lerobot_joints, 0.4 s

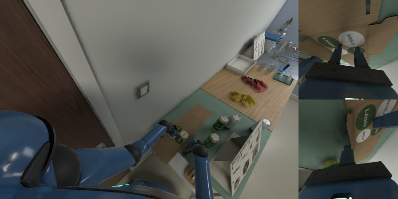R joints -4 -8 91 -2 -47 42, 507 -192 41, 59 1 -81, 48 80 37, 0. L joints -23 20 52 27 -46 -49, 563 -70 20, 31 -49 -82, 85 53 0, 39. Torso joints 816. Base. Camera 103 22 918, 62 19 -76, 29 -96 0
{"right_j1.pos": -4.0, "right_j2.pos": -8.0, "right_j3.pos": 91.1, "right_j4.pos": -2.2, "right_j5.pos": -46.9, "right_j6.pos": 42.1, "right_grip.pos": 0, "left_j1.pos": -23.1, "left_j2.pos": 20.2, "left_j3.pos": 52.3, "left_j4.pos": 27.3, "left_j5.pos": -45.8, "left_j6.pos": -49.4, "left_grip.pos": 42, "t1.pos": 816.2, "forward.pos": 0.0, "left.pos": 0.0, "turn_left.pos": 0.0}

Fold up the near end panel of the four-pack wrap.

{"right_j1.pos": -6.6, "right_j2.pos": -5.5, "right_j3.pos": 86.1, "right_j4.pos": 3.3, "right_j5.pos": -39.7, "right_j6.pos": 43.8, "right_grip.pos": 0, "left_j1.pos": -23.2, "left_j2.pos": 20.6, "left_j3.pos": 51.2, "left_j4.pos": 27.7, "left_j5.pos": -45.3, "left_j6.pos": -49.7, "left_grip.pos": 43, "t1.pos": 815.9, "forward.pos": 0.0, "left.pos": 0.0, "turn_left.pos": 0.0}
